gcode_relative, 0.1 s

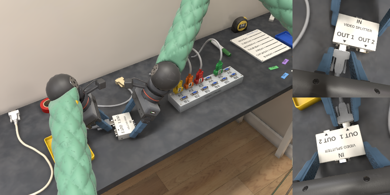R 697 -86 20, 50 30 -81, 51 -86 0, 89. L 772 -67 23, -43 -26 -87, -52 86 0, 33. Camera 495 502 734, 17 -70 -69, -97 -23 -1

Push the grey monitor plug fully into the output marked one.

T1 G91 G1 X0.5 Y0.1 Z-1.0 A0.0 B0.0 C0.0 S79.5
T2 G91 G1 X-1.8 Y-1.7 Z-0.1 A0.0 B0.0 C0.0 S23.0
